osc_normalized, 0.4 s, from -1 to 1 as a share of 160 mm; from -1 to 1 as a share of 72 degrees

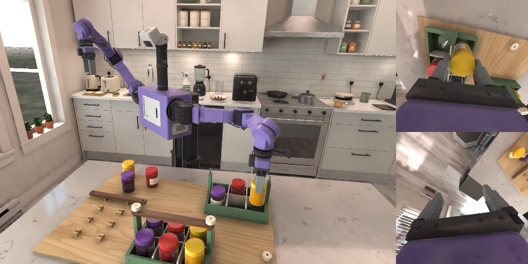R 386 -173 1402, 0 0 -100, 0 100 0, 94. L 101 747 1073, 0 0 -100, 79 62 0, 55. Base. Camera 753 1171 1564, -60 -72 -36, -77 63 2

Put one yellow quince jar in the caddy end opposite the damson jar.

[0.000, 0.000, 0.000, 0.000, 0.000, 0.000, -1.00, 0.004, -0.003, -0.205, 0.000, 0.000, 0.000, 0.05, 0.000, 0.000, 0.000]
